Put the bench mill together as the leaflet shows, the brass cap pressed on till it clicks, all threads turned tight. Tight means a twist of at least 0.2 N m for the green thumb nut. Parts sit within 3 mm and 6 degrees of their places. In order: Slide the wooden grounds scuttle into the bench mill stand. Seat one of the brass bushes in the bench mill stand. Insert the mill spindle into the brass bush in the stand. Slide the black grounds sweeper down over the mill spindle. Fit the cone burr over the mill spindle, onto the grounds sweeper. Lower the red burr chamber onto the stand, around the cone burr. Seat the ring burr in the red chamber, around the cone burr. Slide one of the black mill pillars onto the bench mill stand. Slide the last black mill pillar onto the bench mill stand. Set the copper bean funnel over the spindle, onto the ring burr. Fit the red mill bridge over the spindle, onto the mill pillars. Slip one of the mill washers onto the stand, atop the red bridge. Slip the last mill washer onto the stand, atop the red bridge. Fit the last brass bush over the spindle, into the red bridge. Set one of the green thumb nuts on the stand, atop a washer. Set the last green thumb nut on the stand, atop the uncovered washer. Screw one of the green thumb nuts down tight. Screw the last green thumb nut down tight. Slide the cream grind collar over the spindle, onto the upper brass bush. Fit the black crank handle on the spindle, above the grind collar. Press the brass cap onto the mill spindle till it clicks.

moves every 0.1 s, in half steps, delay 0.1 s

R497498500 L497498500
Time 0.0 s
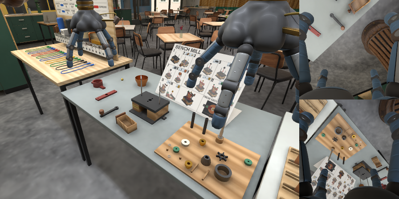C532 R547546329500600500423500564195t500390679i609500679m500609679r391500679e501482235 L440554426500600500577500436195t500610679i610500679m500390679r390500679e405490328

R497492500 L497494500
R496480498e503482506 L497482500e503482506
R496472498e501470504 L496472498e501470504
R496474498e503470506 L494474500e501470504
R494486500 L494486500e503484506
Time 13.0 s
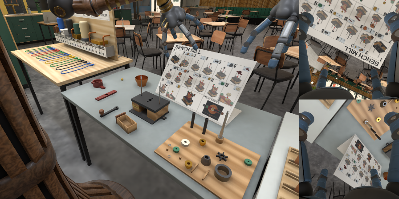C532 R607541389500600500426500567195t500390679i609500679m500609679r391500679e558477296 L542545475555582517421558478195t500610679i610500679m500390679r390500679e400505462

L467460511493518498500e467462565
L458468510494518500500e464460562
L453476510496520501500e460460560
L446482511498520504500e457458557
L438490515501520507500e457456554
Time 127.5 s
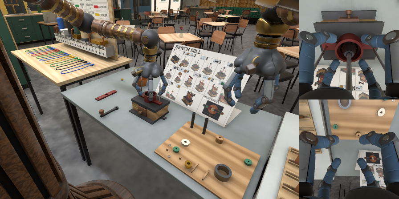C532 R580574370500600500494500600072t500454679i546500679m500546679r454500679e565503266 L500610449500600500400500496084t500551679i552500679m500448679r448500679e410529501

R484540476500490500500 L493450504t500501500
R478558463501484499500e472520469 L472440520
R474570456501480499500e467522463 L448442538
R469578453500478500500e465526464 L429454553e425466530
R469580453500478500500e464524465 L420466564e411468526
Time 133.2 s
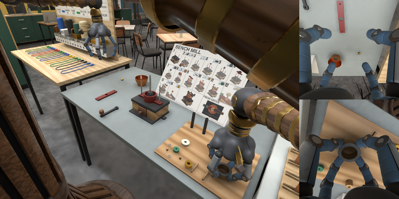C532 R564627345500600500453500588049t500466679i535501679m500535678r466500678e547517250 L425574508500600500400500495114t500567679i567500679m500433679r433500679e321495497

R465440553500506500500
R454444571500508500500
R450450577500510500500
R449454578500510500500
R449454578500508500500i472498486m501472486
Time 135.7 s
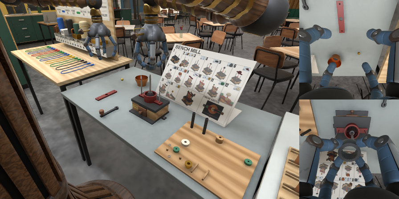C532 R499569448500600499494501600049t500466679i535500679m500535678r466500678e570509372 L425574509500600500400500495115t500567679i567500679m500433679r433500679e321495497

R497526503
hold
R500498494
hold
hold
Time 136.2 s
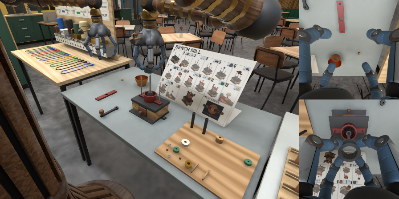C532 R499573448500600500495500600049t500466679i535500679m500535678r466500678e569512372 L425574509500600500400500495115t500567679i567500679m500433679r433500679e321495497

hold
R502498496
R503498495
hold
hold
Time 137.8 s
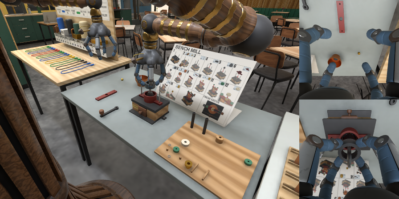C532 R500598448500600500495500600049t500466679i535500679m500535678r466500678e565524368 L425574509500600500400500495115t500567679i567500679m500433679r433500679e321495497

R500538497e493514498
R500522497
hold
R499500496
hold
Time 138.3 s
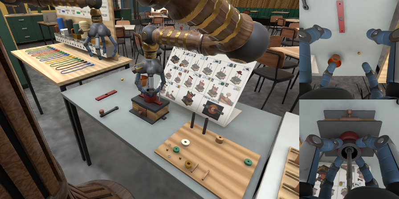C532 R500606448500600500494500600049t500466679i535500679m500535678r466500678e564527367 L425574509500600500400500495115t500567679i567500679m500433679r433500679e321495497

hold
R500500497
R500504497
hold
Rm502472486r527499485
hold
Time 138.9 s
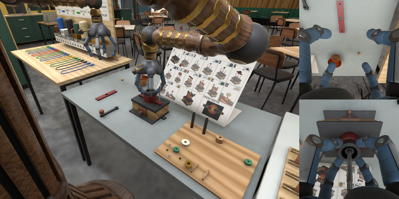C532 R500607448500600500494500600049t500466679i535500679m500535678r466500678e564527367 L425574509500600500400500495115t500567679i567500679m500433679r433500679e321495497

hold
R500500497t500510496i485499494m500485494r514499494
Rt500501500i499500500m499500500r500500501
R500498497t500499500i501500500m500501500r499500500
Rt500499500i502500500m500502500r499500500
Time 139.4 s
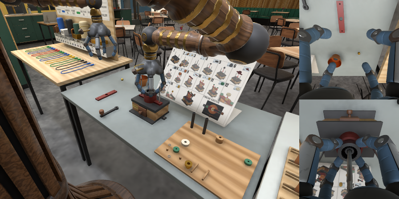C532 R500607448500600500494500600052t500465679i536500679m500536679r465500679e564527367 L425574509500600500400500495115t500567679i567500679m500433679r433500679e321495497

Rt500498499i502500499r499500499
Rt500498500i503500500m500502500r498500500
Rt500493500i506500500m500506500r494500500
Rt500495500i505500500m500505500
Ri503500500
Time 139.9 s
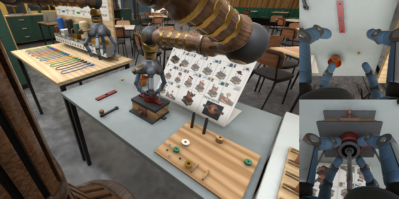C532 R500607448500600500494500600064t500458679i542500679m500541679r459500679e564527367 L425574509500600500400500495115t500567679i567500679m500433679r433500679e321495497

hold
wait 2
R500478497t500506500i495500500m500495500r506500500
R503458495t500511500i489500500m500489500r511500500
R522456477t500512500i489500500m500488500r512500500
R548468457t500512500i488500500m500488500r512500500e532476452
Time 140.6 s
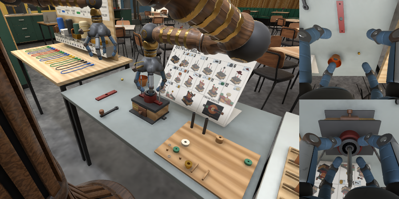C532 R500601448500600500494500600052t500465679i536500679m500536679r464500679e566525365 L425574509500600500400500495115t500567679i567500679m500433679r433500679e321495497

R566484441t500502499i497500499m500497499r504500499e536478430
R573498435t500509496i487500494m500488494r513500494e533486417
R576504435t500503500i496500500m500496500r504500500e529488412
R574504436i498500501m500498501e525486414
R574506436i501500503m500501503e520484415
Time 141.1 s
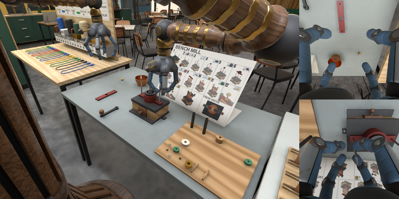C532 R519599432500600501494499600029t500476678i524500677m500524677r477500677e575520341 L425574509500600500400501495115t500567679i567500679m500433679r433500679e321495496

R578506441t500504498i494500497m500494497r507500497e517482417
R581508444t500499500i499500500m500499500r500499500e513482421
R584510447500502500500t500499501r499500501e508482425
R586512455i503500502r496500502
R586512464
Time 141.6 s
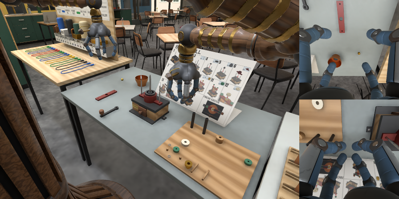C532 R541602417500600501495499600029t500475679i524500678m500524678r477500679e579515318 L425574509501600500400501495115t500567679i567500679m500433679r433500679e321495496

R571512477m500501501
R552510486
R527504494
hold
R499498499
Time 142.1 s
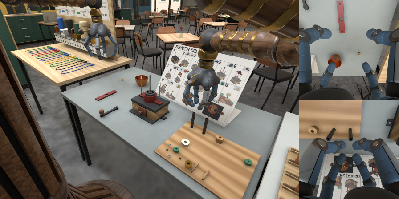C532 R555604413500600501495499600031t500475679i525500678m500525679r475500679e578514312 L425574509500600500400500495115t500567679i567500679m500433679r433500679e321495497

hold
R497500497
R488508489
R478520485
R480534486e494514503
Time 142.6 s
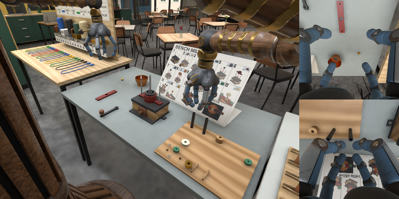C532 R554606412500600501495499600030t500475679i525500678m500525679r475500679e578515311 L425574509500600500400500495115t500567679i567500679m500433679r433500679e321495497

R486544491e493518507
R495548494
R499550496
R500542497
R499530499500500500500
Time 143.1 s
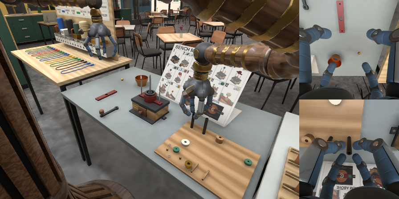C532 R551618410500600500495500600030t500475679i525500678m500525679r475500679e575521312 L425574509500600500400500495115t500567679i567500679m500433679r433500679e321495497

R499514499
hold
hold
hold
Rt500506500i496500501m500494500r506500500
hold
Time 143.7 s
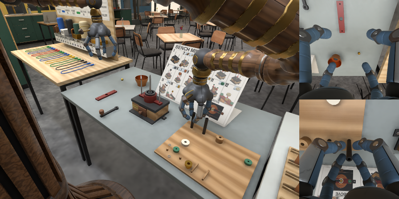C532 R551621410500600500495500600030t500475679i525500679m500525679r475500679e575522312 L425574509500600500400500495115t500567679i567500679m500433679r433500679e321495497

Rt500506500i495500500m500494500
Rt500506499i494500499m500494499r506500499
Rt500506499i494500499m500494499r506500499
Rt500506500i494500500m500494500r506500500
Rt500503500i495500500m500498500r505500500
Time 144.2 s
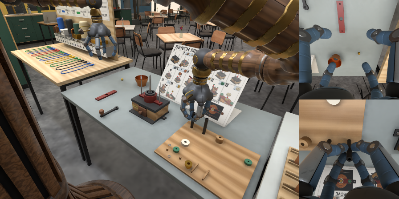C532 R551621410500600500495500600012t500485679i517500679m500516679r484500679e575522312 L425574509500600500400500495115t500567679i567500679m500433679r433500679e321495497

Rt500501499i499500499m500498499r501500499
Rt500505497i494500496m500492495r506500496
Rt500509495i488500493m500486492r512500493
Rt500511494i485500492m500484491r515500492
Ri486500492r514500492
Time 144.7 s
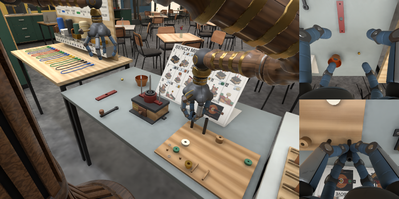C532 R551621410500600500495500600009t500487679i515500678m500515679r486500678e575522312 L425574509500600500400500495115t500567679i567500679m500433679r433500679e321495497

hold
hold
R499476499
R499452499
R495430507
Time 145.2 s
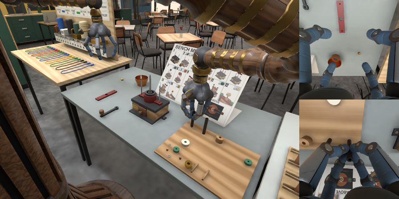C532 R551616410500600501495499600009t500487679i515500678m500515679r487500678e576520312 L425574509500600500400500495115t500567679i567500679m500433679r433500679e321495497

R489420518e517464525
R474430542e515472556
R460448566e511484581
R453454577e503494594
R453454577e499494595
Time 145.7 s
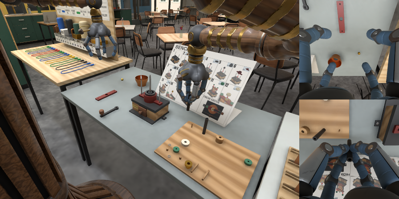C532 R544599424500600500495500600009t500487679i515500678m500515679r487500678e579514326 L425574509500600500400500495115t500567679i567500679m500433679r433500679e321495497

R452454572e496492592
R447454569e492490593
R443454565e490488587
R439454560e485488586
R433452554e483488583
